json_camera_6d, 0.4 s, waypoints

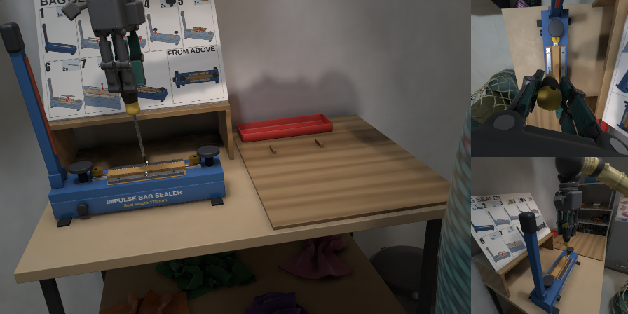R -198 -142 798, 8 91 40, 19 -41 89, 31. Base. Camera 435, -7 -92 -40
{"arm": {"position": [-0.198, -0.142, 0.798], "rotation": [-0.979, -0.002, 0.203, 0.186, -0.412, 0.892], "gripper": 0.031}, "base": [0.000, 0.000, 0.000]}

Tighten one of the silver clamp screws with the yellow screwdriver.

{"arm": {"position": [-0.197, -0.136, 0.800], "rotation": [-0.979, -0.003, 0.203, 0.186, -0.412, 0.892], "gripper": 0.000}, "base": [0.000, 0.000, -0.001]}
